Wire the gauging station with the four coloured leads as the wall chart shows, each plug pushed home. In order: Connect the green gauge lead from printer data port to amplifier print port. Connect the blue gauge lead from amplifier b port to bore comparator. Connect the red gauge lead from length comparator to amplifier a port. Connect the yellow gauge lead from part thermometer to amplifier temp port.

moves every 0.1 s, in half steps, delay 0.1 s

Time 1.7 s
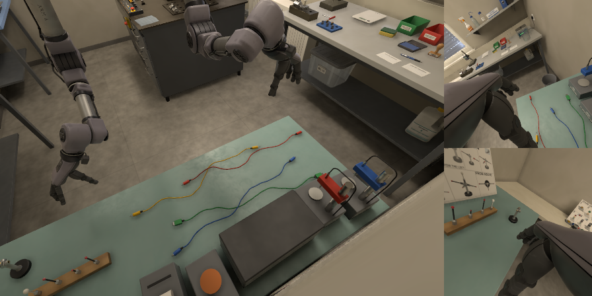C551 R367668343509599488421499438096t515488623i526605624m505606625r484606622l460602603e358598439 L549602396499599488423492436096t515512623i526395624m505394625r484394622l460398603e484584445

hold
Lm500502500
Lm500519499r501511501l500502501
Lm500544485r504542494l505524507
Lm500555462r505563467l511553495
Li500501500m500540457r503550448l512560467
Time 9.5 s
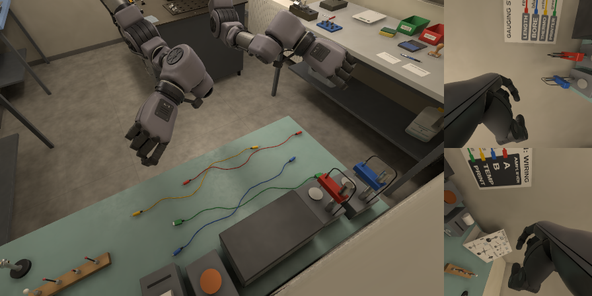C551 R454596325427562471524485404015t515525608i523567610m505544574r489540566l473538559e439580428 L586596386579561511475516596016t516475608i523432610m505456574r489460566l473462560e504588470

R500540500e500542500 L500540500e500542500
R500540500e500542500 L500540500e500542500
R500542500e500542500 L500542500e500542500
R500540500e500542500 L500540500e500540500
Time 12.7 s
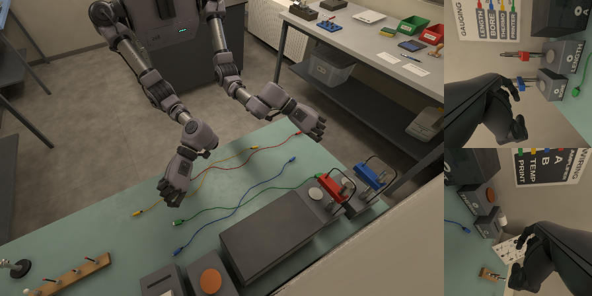C551 R454650325427562471524485404015t515525608i523567610m505544574r489540566l473538559e439634428 L586650386579561511475516596016t516475608i523432610m505456574r489460566l473462560e504642470

R500540500e500542500 L500540500e500542500
R500542500e500542500 L500540500e500542500
R500540500e500542500 L500540500e500540500
R500540500e500542500 L500540500e500540500
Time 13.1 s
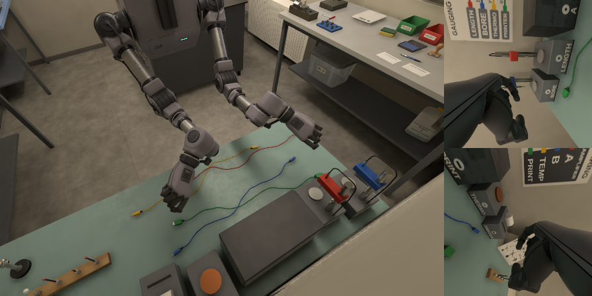C551 R454659325427562471524485404015t515525608i523567610m505544574r489540566l473538559e439644428 L586659386579561511475516596016t516475608i523432610m505456574r489460566l473462560e504652470

R500542500e500542500 L500542500e500542500
R500544500e500544500 L500542500e500542500
R500542500e500542500 L500544500e500542500
R500538500e500540500 L500538500e500540500
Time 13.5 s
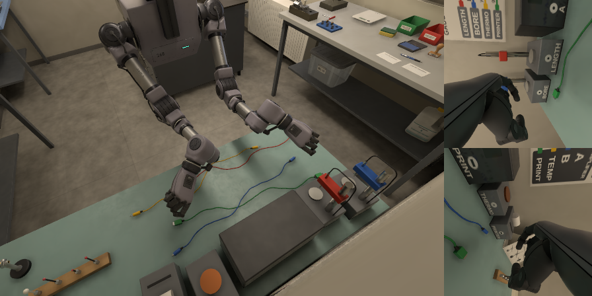C551 R454668325427562471525485404015t515525608i523567610m505544574r489540566l473538559e439653428 L586668386579561511475516596016t516475608i523432610m505456574r489460566l473462560e503661470

R500542500e500542500 L500542500e500542500
R500542500e500542500 L500542500e500542500
R500542500e500542500 L500542500e500542500
R500542500e500542500 L500540500e500542500
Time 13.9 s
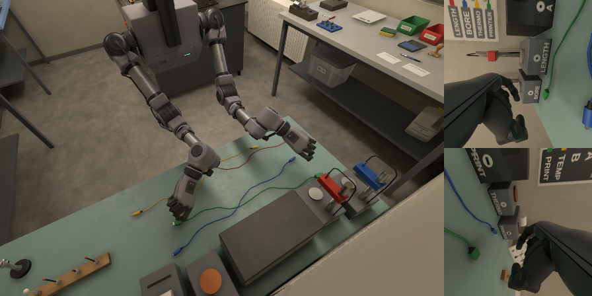C551 R454677325427562471525485404015t515525608i523567610m505544574r489540566l473538559e439662428 L586677386579561511475516596016t516475608i523432610m505456574r489460566l473462560e503670470

R500542500e500542500 L500542500e500542500
R500538500e500540500 L500540500e500540500
R500538500e500542500 L500540500e500542500
R500534500e502542501 L500532500e501540498
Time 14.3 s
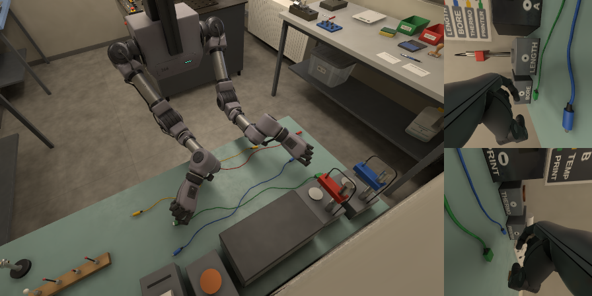C551 R454687325427562471525485404015t515525608i523567610m505544574r489540566l473538559e439671428 L586687386579561511475516596016t516475608i523432610m505456574r489460566l473462560e503679470

R500524500e503532499 L500522500e499532497
R500512500e500516500 L500512500e501516498
hold
hold
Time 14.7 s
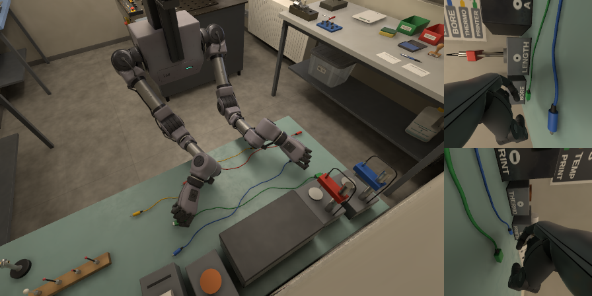C551 R454690325427562471524485404015t515525608i523567610m505544574r489540566l473538559e439675428 L586690386579561510475516596016t516475608i523432610m505456574r489460566l473462560e504683470

R500502500
hold
hold
R498506496
R497514494
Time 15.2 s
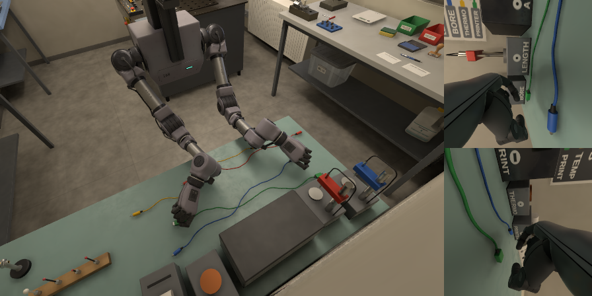C551 R454690325427562471525485404015t515525608i523567610m505544574r489540566l473538559e439675428 L586690386579561510475516596016t516475608i523432610m505456574r489460566l473462560e503683470

R495524493
R497532494
R498538496
R498538499500502500500
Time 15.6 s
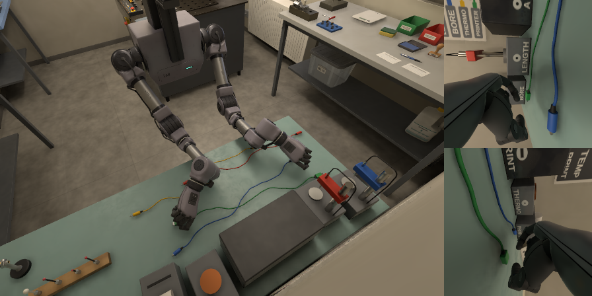C551 R453696324427562471524485404015t515525608i523567610m505544574r489540566l473538559e438676427 L586690386579561510475516596016t516475608i523432610m505456574r489460566l473462560e503683470

R500530500
R500520500
hold
hold
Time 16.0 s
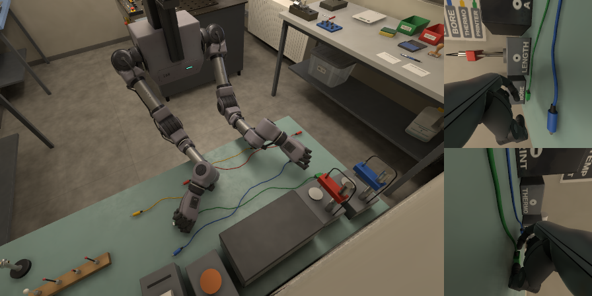C551 R453701323427562472523484404015t515525608i523566609m505544574r489540566l473538559e437676427 L586690386579561510475516596016t516475608i523432610m505456574r489460566l473462560e503683470

hold
R499508502i500502501
Rt501500501
hold
Rt502500501i500503501
hold
Rt502502501i500500501
R499510502t501505500i500496500
hold
Ri500495500
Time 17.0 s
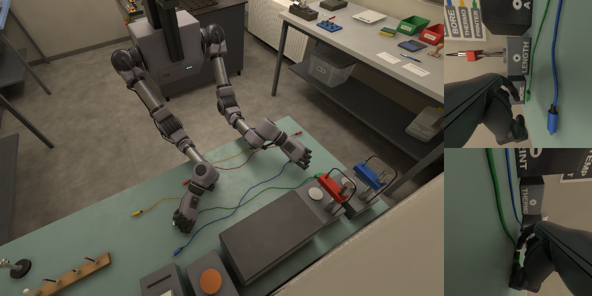C551 R453701323427562472524484404012t515528608i523566609m505544574r489540566l473538559e437676427 L586690386579561510475516596016t516475608i523432610m505456574r489460566l473462560e503683470

Ri500495500
Rt500501500
Rt500502500i499495500
Rt500503500
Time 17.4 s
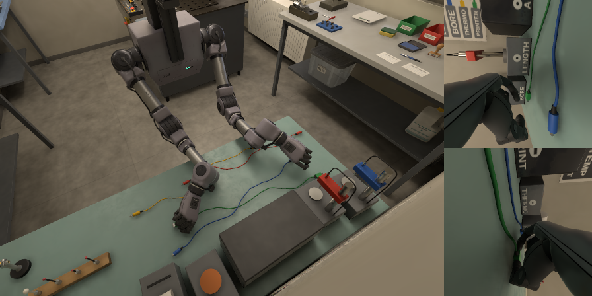C551 R453701323427562471523484404008t515531608i522563609m505544574r489540566l473538559e437676427 L586690386579561510475516596016t516475608i523432610m505456574r489460566l473462560e503683470

Rt500503500i499495500
Rt501502498i500496498m500500499
Rt502511495i499489494m500500497r500501498l500500498
R496498507t503518490i499482489r500500497
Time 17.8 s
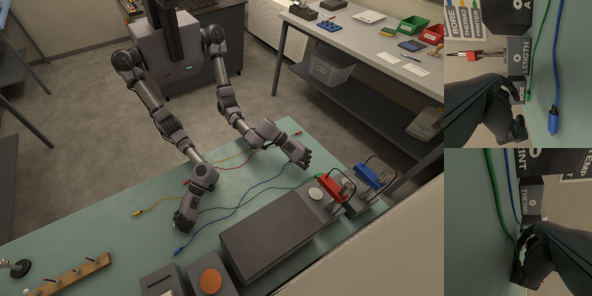C551 R453701323427562472523484404005t516533608i522561608m505544573r489540566l473538559e437676427 L586690386579561510475516596016t516475608i523432610m505456574r489460566l473462560e503683470

R496482507t503520489i498481488m500500497r500500497l500500497
R494458506t503519490i499481489m500500497r500500497
R490440506t502515493i499485492m500500497r500500497l500500498
R482432511t501510496i499490495m500500497r500500497l500500498
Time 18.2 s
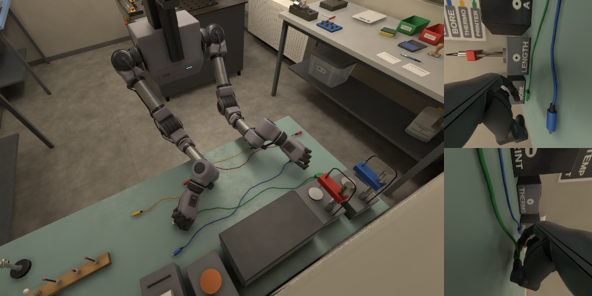C551 R452695324427562472524484404004t515533608i522560609m505544570r489540562l473538556e438676428 L586690386579561511475516596016t516475608i523432610m505456574r489460566l473462560e503683470

R474432517m500500497r500500497l500500498
R468434523t501509496m500500497r500501497l500501498
R463438525t502511495i499489494m500500497r500501497l500501498
R460444525t502513494i499487493m500500497l500501498
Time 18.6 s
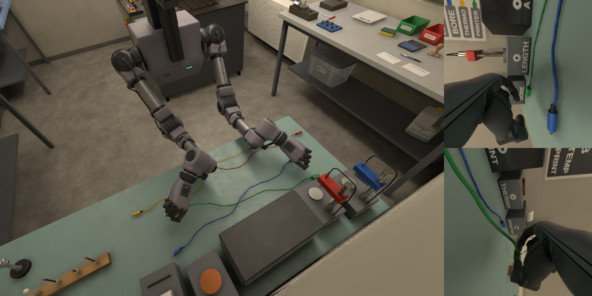C551 R446680328427562472524484404004t515533608i522560609m505544566r488541558l473538554e437679430 L586690386579561510475516596016t516475608i523432610m505456574r489460566l473462560e504683470

R463452525t503515492i499485491r500501499l500501498
R472466521t503517491i499484490m500501498
R480478514r500501499l500501499
R490490506t503514493i499486492r500501499l500501499
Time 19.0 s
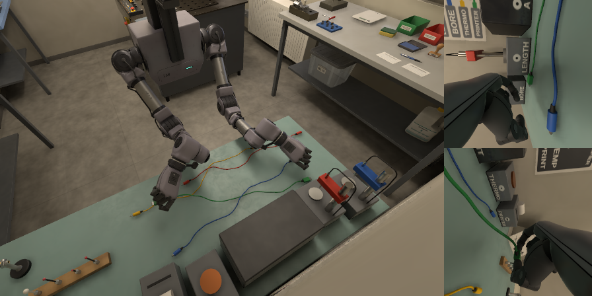C551 R439671333427562472524484404005t515533608i522560609m505545563r488542556l472540551e436681432 L586690386579561510475516596016t516475608i523432610m505456574r489460566l473462560e503683470

Rt502509496i499490495r500501499
hold
hold
hold
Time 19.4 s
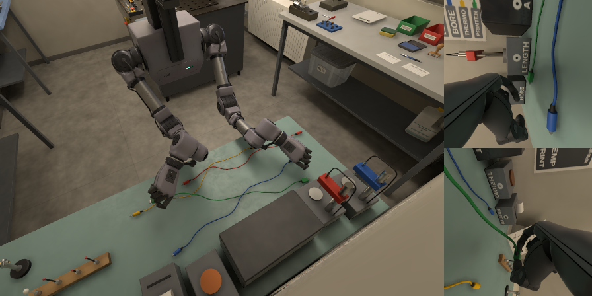C551 R438670333427562472524485404005t515533608i522560609m505545563r488543555l472540551e436681432 L586690386579561510475516596016t516475608i523432610m505456574r489460566l473462560e503683470

hold
hold
R501498498
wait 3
B501496500
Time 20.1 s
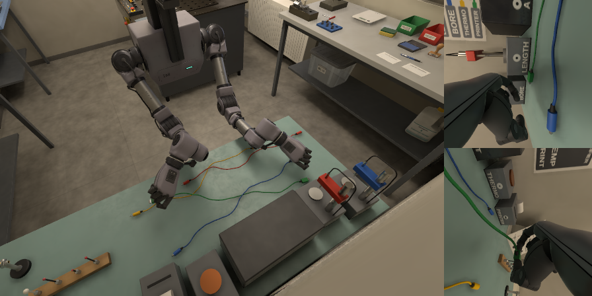C551 R438670333427562472524485404005t515533608i522560609m505545563r488543555l472540551e436681432 L586690386579561510475516596016t516475608i523432610m505456574r489460566l473462560e503683470

B502484500
B503469499
B503457499
B504448499
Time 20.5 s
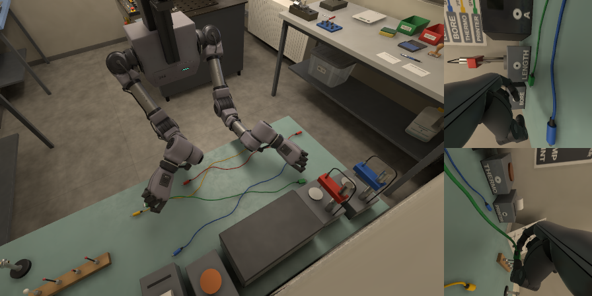C551 R425670325427562472523484404005t515533608i522560609m505545563r488543555l472540550e426681425 L574690377579561510475516596016t516475608i523432610m505456574r489460566l473462560e494683463

B504447499
B504450500
B503461500
B502475500
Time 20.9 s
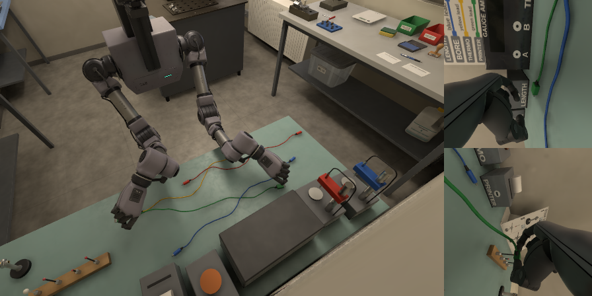C551 R409670314426562472523484404005t515533608i522560609m505545563r488543555l472540550e408681413 L558690367579561510475516596016t516475608i523432610m505456574r489460566l473462560e476683452

B501491499
hold
hold
hold
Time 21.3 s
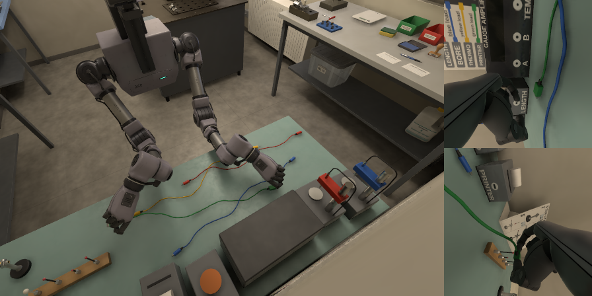C551 R408670314427562472523485404005t515533608i522560609m505545563r488543555l472540550e406681412 L557690366579561510476516596016t516475608i523432610m505456574r489460566l473462560e474683450

hold
hold
hold
hold
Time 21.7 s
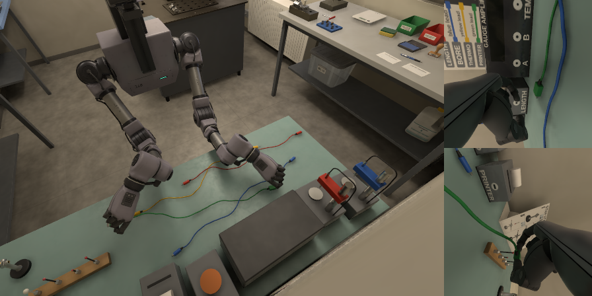C551 R408670314427562472523485404005t515533608i522560609m505545563r488543555l472540550e406681412 L556690366579561510476516596016t516475608i523432610m505456574r489460566l473462560e474683450

hold
L498500499
L494502494
L488504489
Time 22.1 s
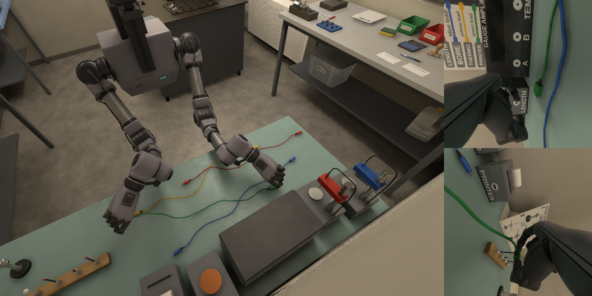C551 R408670313427562472523485404005t515533608i522560609m505545563r488543555l472540550e406681412 L556691365579561510476516596016t516475608i523432610m505456574r489460566l473462560e473683450

L481508480500498500500
L475512474500496500500
L476518477500496500500
L480526479500496500500
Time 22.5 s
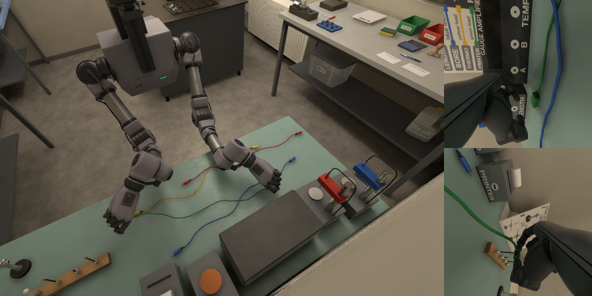C551 R407670313427562472523485404005t515533608i522560609m505545563r488543555l472540550e406681412 L551693361578561512473515595016t516475608i523432610m505456574r489460566l473462560e471681447

L486534485500496500500
L492536493500496500500
L497532498500496500500
L500522500
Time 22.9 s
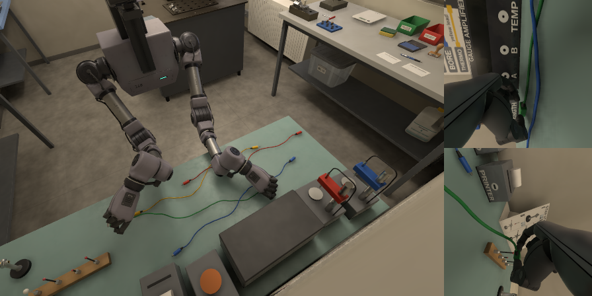C551 R407670313427562472523485404005t515533608i522560609m505545563r488543555l472540550e406681412 L549700359578561515470515594016t516475608i523432610m505456574r489460566l473462560e471680447

hold
L500508500499500502500
hold
L499508502500500500500
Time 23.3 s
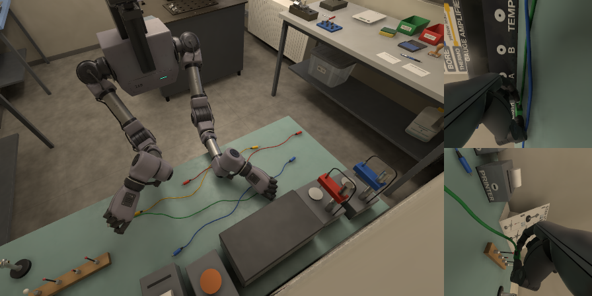C551 R408670313427562472523485404005t515533608i522560609m505545563r488543555l472540550e406681412 L549701358578561515470516594016t514475608i523433609m505456574r489460566l473462560e471680446

hold
Lt502500500
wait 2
Lt502496500i500503500
L499510502t501495500i499504500
hold
L500508504t501496500i499505500
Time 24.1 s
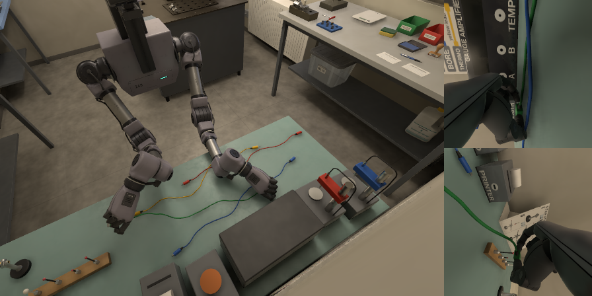C551 R408670313427562472523484404005t515533608i522560609m505545563r488543555l472540550e406681412 L549701358578561515470516594011t514472609i523435609m505456574r489460566l473462560e472680446

hold
L500510504i499505500
Lt501498500i499505500
Lt501497500
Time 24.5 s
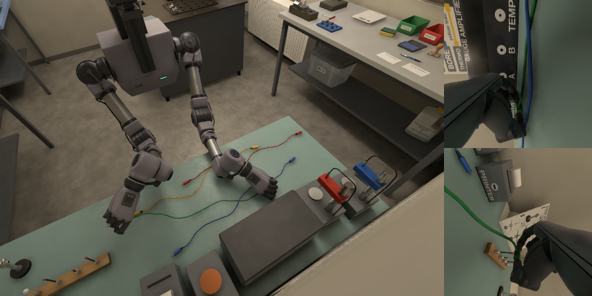C551 R408670313427562472523484404005t515533608i522560609m505545563r488543555l472540550e406681412 L549701358578561514470516594007t514470609i522439609m505456574r489460566l473462560e472680446

Lt501501499i500501500
L499508506t502492496i499508496m500500499r500500498l500500499
L499498506t503483492i499516491m500500497r500500497l500500497
L497480505t504478489i498520487r500500497
